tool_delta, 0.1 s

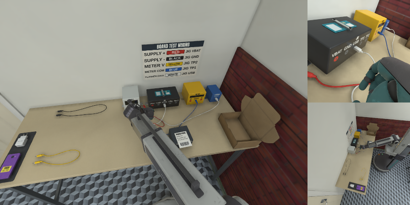R -50 789 637, -12 94 32, 93 -1 37, 7, tips 18 29 104, 18 66 105, 6 37 87, -8 31 78, -18 32 70. Base. Head 0 46. Camera 849, 0 72 69, 100 0 0

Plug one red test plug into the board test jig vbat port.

R494456515503499493499t500500500i500500500m500499500r500500499l501500501 B500500500 E499500
